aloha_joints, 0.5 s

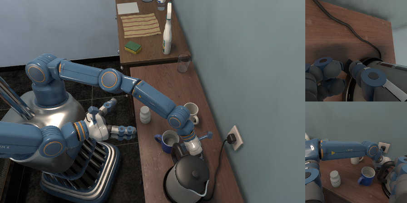R joints -12 6 -2 134 -56 -33 111, 470 -14 313, 68 69 -23, 71 -70 0, 115, tips 0 -72 116, 15 70 117, -15 70 117. L joints 2 82 38 30 135 -38 -50, 786 7 67, 57 -38 -73, 25 -76 60, 6, tips 0 0 114, 15 -28 95, -15 -28 96. Torso joints 118. Camera 660 -314 899, -14 55 -82, 97 25 0
[0.034, 1.439, 0.658, 0.523, 2.365, -0.672, -0.879, 0.05, 0.000, 0.000, 0.114, 0.015, -0.028, 0.095, -0.015, -0.028, 0.096, -0.209, 0.109, -0.034, 2.342, -0.969, -0.574, 1.934, 1.00, 0.000, -0.072, 0.116, 0.015, 0.070, 0.117, -0.015, 0.070, 0.117, 0.118]

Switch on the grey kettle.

[0.039, 1.453, 0.659, 0.523, 2.360, -0.657, -0.882, 0.05, 0.000, 0.000, 0.114, 0.015, -0.027, 0.095, -0.016, -0.027, 0.096, -0.209, 0.109, -0.034, 2.342, -0.969, -0.573, 1.934, 1.00, 0.000, -0.072, 0.116, 0.015, 0.070, 0.117, -0.015, 0.070, 0.117, 0.118]
